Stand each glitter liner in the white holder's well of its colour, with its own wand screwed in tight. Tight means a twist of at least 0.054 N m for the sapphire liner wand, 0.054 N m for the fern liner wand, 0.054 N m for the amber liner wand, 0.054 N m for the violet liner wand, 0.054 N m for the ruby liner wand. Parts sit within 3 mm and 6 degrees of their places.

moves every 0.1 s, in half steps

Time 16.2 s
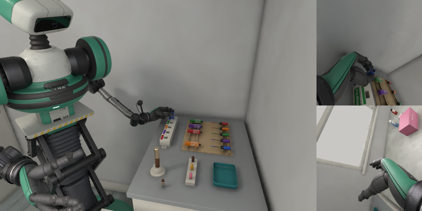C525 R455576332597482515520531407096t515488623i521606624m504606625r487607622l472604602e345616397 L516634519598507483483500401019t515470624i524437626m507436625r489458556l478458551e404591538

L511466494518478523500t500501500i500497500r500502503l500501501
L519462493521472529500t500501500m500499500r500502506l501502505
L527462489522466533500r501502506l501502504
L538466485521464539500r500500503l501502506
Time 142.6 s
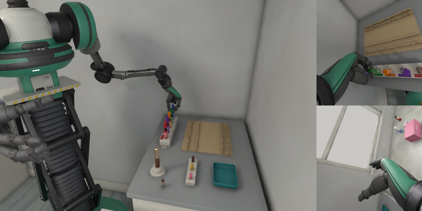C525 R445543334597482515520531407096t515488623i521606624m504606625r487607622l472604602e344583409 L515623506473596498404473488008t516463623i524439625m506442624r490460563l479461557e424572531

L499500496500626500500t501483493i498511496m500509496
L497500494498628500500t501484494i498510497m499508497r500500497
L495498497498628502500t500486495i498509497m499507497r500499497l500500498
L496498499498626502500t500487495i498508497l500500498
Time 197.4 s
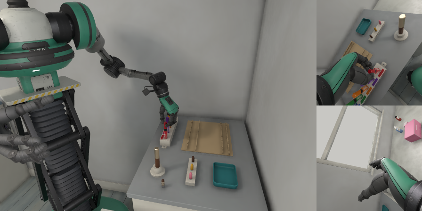C525 R445543334597482515520531407096t515488623i521606624m504606625r487607622l472604602e344583409 L505623468481596520430472566009t516464624i523441625m506440625r490460559l480461554e439566534

L494498499498624502500m500509496r500499498l500499498
L496498501498598502500t500492498i500503499m500504498l500499500
L498498500498554502500t500499500i499500500m500500499r500500501l500500501
L500500500498492500500t500501500i499499500m500499500
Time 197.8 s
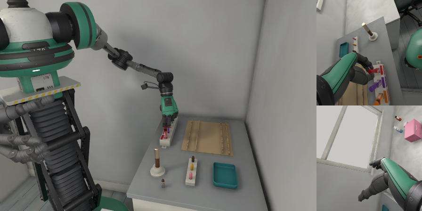C525 R445543334597482515519531407096t515488623i521606624m504606625r487607622l472604602e344583409 L505623468496596528486472595010t516465624i524440625m506440625r491459558l479460553e449558537

L502500502498430500500t500501500i499498500m500498500e459528497
L502500502498390498500t500502499i500498499m500497500
L503500504498376498500t500502499i500497500m500497500
L502498502500374498500t500503499i500497500m500497500e434556457
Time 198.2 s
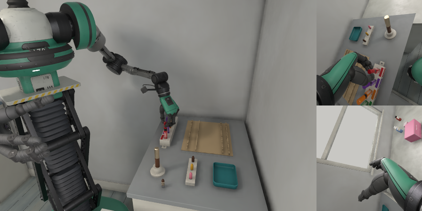C525 R445543334597482515520531407096t515488623i521606624m504606625r487607622l472604602e344583409 L505623468482596519432474569015t515467624i523438625m506437625r491460559l479461554e440565535

L502500502500372498500t500503500r500500502l500500502
L502498502502372498500t500503500l501501502
L502500502502372500500t500502501l500500502
L502498502500374502500t500497501i501503501m500504501r499500505l500500505
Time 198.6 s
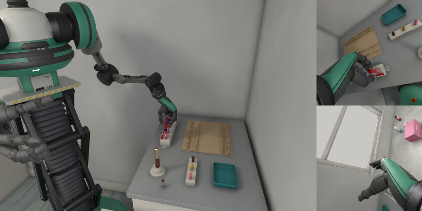C525 R445543334597482515519531407096t515488623i521606624m504606625r487607622l472604602e344583409 L506623468474597497404474491020t515471624i523436625m506435625r491460561l479461555e429576521

L500500502500374502500t500497501
L498500500502402502500t500495500i500504500m500505500
L498498498502448502500t500496499
L500498498502508500500t501488496i499507498m500506497r500500499l500499498
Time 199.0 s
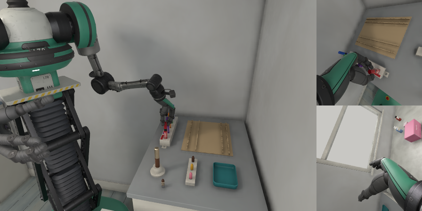C525 R445543334597482514519531407096t515488623i521606624m504606625r487607622l472604602e344583409 L506623468480596481430473434013t515467624i524439625m506439626r490460566l479461560e426581506

L502500498502564500500t502481494i499510497m500509496r500500497l501500497e512486555
L502500498500600500500t502480493i498511496m500511495
L500500498500612502500r500500497l501499497
L499498496498616500500t501482493i498509497r500500497l501499497
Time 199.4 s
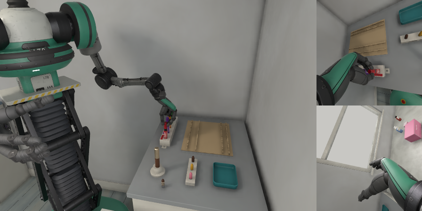C525 R445543334597482515520531407096t515488623i521606624m504606625r487607622l472604602e344583409 L506623468473596496405473482009t516464624i524441625m506440625r490460563l479461557e429577519

L497498494498618500500t501484494i499508497m499510495
L497498496498616500500t500485495i499507498m499510496r500500497l500500498
L497500496498616502500t500486495m499509496r500499497l500500498
L496500499498616502500t500487495l500500498
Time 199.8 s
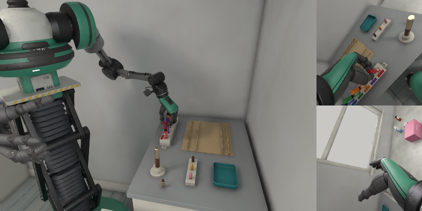C525 R445543334597482515520531407096t515488623i521606624m504606625r487607622l472604602e344583409 L505623468478596517422472556009t516464624i524441625m506440625r490460559l479460554e437568532

L496500499498616502500t500488496i498506498r500499498l500499498
L496498499498616500500t500489496m501507497r500499498
L496498501498616500500t498489496
L496498501498592502500m501504498r500499499l500499499
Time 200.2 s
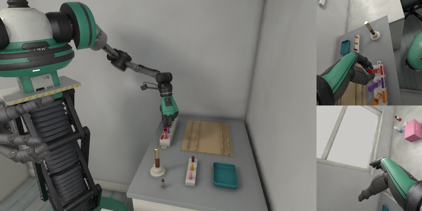C525 R445543334597482515519531407096t515488623i521606624m504606625r487607622l472604602e344583409 L505623468497596528486472595008t519464624i523439625m506442625r490459557l478459552e449558537

L498498500498548502500t494489496r500499499
hold
hold
L496498501500502502500t494492497i499506498m500502499r500499500
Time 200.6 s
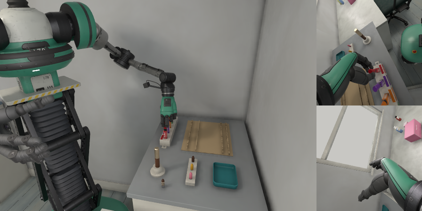C525 R445543334597482515520531407096t515488623i521606624m504606625r487607622l472604602e344583409 L505623468503596527507473596008t520464624i523439626m506443625r490458556l478458551e452557536

L498498500500498502500t498497499i500502499m500501499r500499500
L500500500500468500500t500501500i500499500m500499500r500501500
L500500500500432500500t500501500i500499500m500498500r500501500
L500498500500412500500t500502500i500498500m500498500e456528502
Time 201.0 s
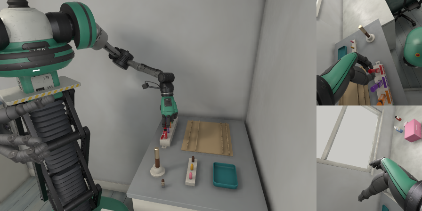C525 R445543334597482515520531407096t515488623i521606624m504606625r487607622l472604602e344583409 L505623468496596527486473595011t520466624i523438626m506442625r490458556l478458551e449558537

L502498500500410500500t500502500i500497500m500497500
L504500499502410500500t500504500i500496500m500496500
L504500501502416500500i500498500m500496500r500500502l500501501
L502498500500446498500t498503500m500496500r500501504
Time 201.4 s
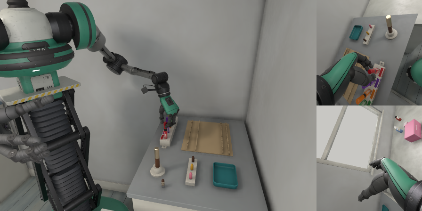C525 R445543334597482515520531407096t515488623i521606624m504606625r487607622l472604602e344583409 L505623468481596520433472569019t519470624i523434626m506437625r490458556l478458551e441565535

L500498500500478498500t497502500m500498501l501502505
Lt497501500r500501506l501501503
Lm501499501l500501503
Lt498501500r500500504l500501504
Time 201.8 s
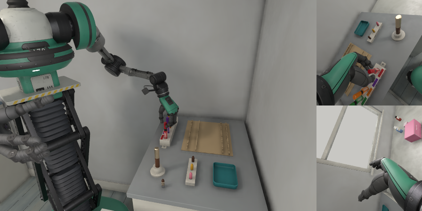C525 R445543334597482515520531407096t515488623i521606624m504606625r487607622l472604602e344583409 L505623468479596517427473562021t516471624i524434625m506435626r491460563l479460555e439566535

hold
L500500500r500500502l501500504
hold
L500502502
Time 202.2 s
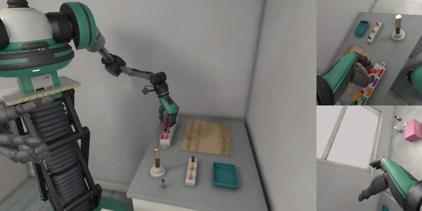C525 R445543334597482515520531407096t515488623i521606624m504606625r487607622l472604602e344583409 L505623468480596518427473562022t515472624i523434625m507435626r491460565l479461559e439566535

hold
L500500500
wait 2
L500500500500502500500t500496501i500505500m500506500
hold
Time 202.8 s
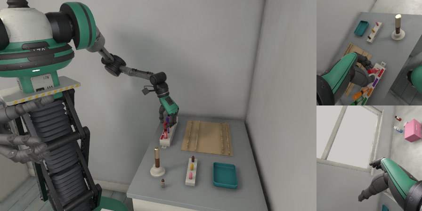C525 R445543334597482515520531407096t515488623i521606624m504606625r487607622l472604602e344583409 L505623468480596518427473563019t515470625i524437626m507437626r491460566l479461560e439566535

L500498500500504500500t500495500i500506500m500506500
L500498498500508500500t500498499i500502499m500502499
L498500498500530500500t500492498i500504499m499504498l500500499
L498500498500556500500t501486496i499506498m499507497r499500497l500500497
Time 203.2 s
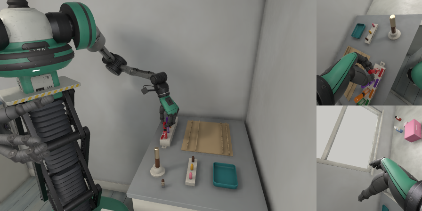C525 R445543334597482515520531407096t515488623i521606624m504606625r487607622l472604602e344583409 L505623468483596521437473573011t515467624i524440625m506441625r491460566l479461559e440565535

L498500500500584500500t502480493i498510497m499509496e541468513
L498498500500600502500t501480493m500510496
L496498501500598502500t499483494m500509496r500500497l501499498
L496498503500582502500t497485495m500507497l501499498
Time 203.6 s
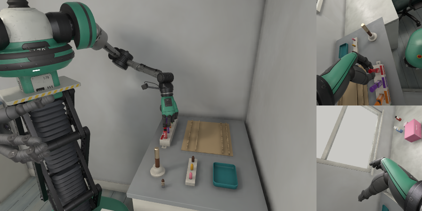C525 R445543334597482515519531407096t515488623i521606624m504606625r487607622l472604602e344583409 L505623468499596528493472596008t520464624i523439626m506444625r490460562l479460556e450558537

L496500503500550500500t495488495i499508497m500505497r500500497l501499498
Lt493490496m500502498r500499497l500500498
Lt491492497i500507498m500501499l500500498
Li499509498r500499497l500500498
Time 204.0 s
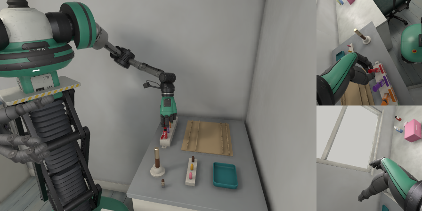C525 R445543334597482515520531407096t515488623i521606624m504606625r487607622l472604602e344583409 L505623468503596528507472596008t519464624i524439625m506444624r490459559l479460554e453556537

L498498500500500502500t492489496i499510497l500499498
Lr500499498l500499498
Lt499490497i498508498
Lt500495499i499504499m500501500
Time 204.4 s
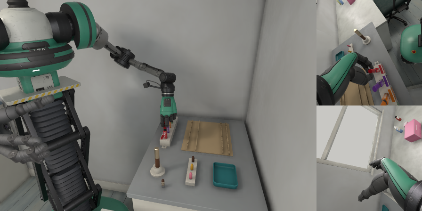C525 R445543334597482515520531407096t515488623i521606624m504606625r487607622l472604602e344583409 L505623468502596528507472596007t513464624i524439626m506445624r490458556l478459551e453556537

Lt501500500i499500500m500499500r500501501l500501501
Lt500501500i500499500
Lt500502500i500498500m500498500
L500498500t500502500i500498500m500497500
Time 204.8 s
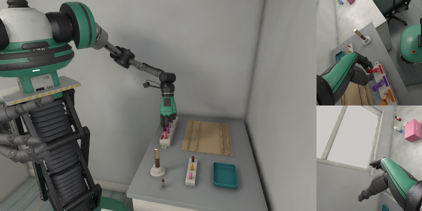C525 R445543334597482515520531407096t515488623i521606624m504606625r487607622l472604602e344583409 L505623468502596528507472596011t514466624i524437626m506443624r490459558l478460552e453556537

L500492500500498500500t500503500i500497500m500497500
L500482500500490500500t500508500i500493500m500489501r500500502l501500502
L500472500500482500500t501510500i500492499m500488501l500500503
L500462502500472500500i500494499r500499505l500501503
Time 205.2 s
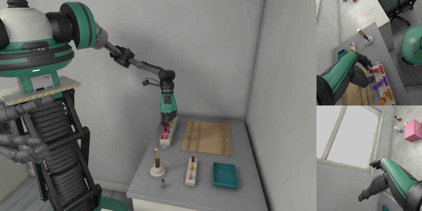C525 R445543334597482515520531407096t515488623i521606624m504606625r487607622l472604602e344583409 L505619468500596528499472596029t514475624i524430625m506432625r490459559l478460555e452555538

L500452500500460500500m501495500r500500504l500500502
L490446504500450500500l500500502
L475444506502442500500r500500502e459508519
L457450511502440500500i500501500r500500502l500500502
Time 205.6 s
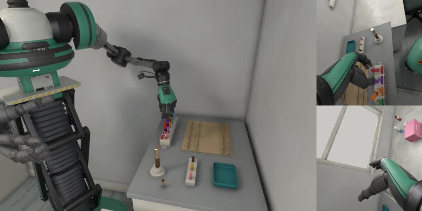C525 R445543334597482515520531407096t515488623i521606624m504606625r487607622l472604602e344583409 L502608469490596526465472590034t514477624i524428625m507429625r490459563l478460557e447555541

L442458514500440500500
L440468517500448500500r500501502l501501502
L448478515500456500500l501501502
L463488510502468502500l501500501
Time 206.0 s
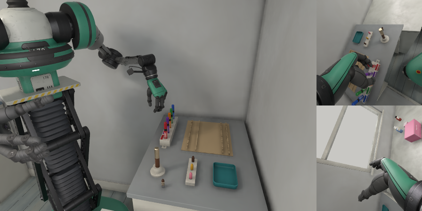C525 R445543334597482515520531407096t515488623i521606624m504606625r487607622l472604602e344583409 L490602472483596520436473572033t514477624i524429625m507429625r490460566l479461559e434558545

L478494504502478502500l500500501
L492498501502488500500
L496500501
hold
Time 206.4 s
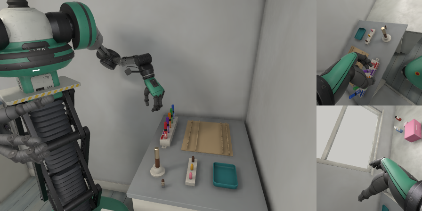C525 R445543334597482515520531407096t515488623i521606624m504606625r487607622l472604602e344583409 L488602472481596520431473567033t514477624i524429625m507429625r490460566l478461560e430559545

hold
hold
hold
hold
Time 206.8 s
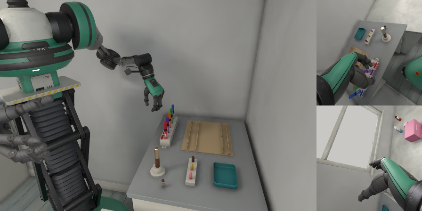C525 R445543334597482515520531407096t515488623i521606624m504606625r487607622l472604602e344583409 L488602472481596520431473567033t514477624i524429625m507429625r490460566l478461560e431559545

hold
hold
hold
hold
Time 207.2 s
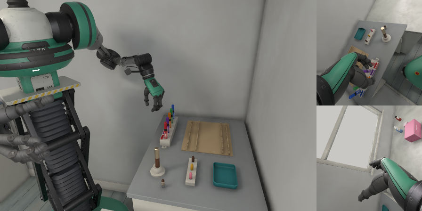C525 R445543334597482515520531407096t515488623i521606624m504606625r487607622l472604602e344583409 L488602472481596520431473567033t514477624i524429625m507429625r490460566l478461560e431559545

done
